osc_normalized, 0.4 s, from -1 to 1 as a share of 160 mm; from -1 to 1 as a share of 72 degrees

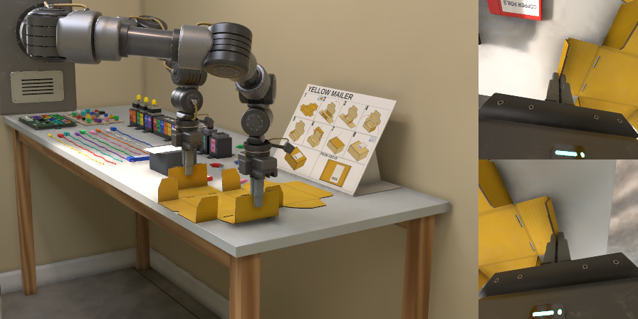R 555 -264 57, 0 0 -100, 17 -99 0, 2. L 494 95 58, 1 0 -100, 17 -99 0, 2. Base. Camera -184 -1917 595, 37 90 -23, 92 -38 1

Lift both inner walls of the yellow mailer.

[-0.012, 0.097, 0.224, 0.000, 0.000, 0.000, 1.00, 0.014, -0.096, 0.222, 0.000, 0.000, 0.000, 1.00, 0.000, 0.000, 0.000]
